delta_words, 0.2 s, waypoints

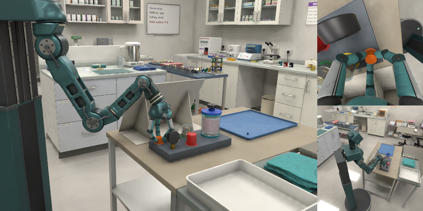R 10 445 1121, 0 100 0, -95 0 32, 23, tips 0 -18 151, 18 11 151, -17 10 151. Base. Camera 508, 0 26 97, 100 -1 0

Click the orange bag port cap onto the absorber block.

R down 7 tipaway 0 close 15t501519490i459482467m541489469 B500500500
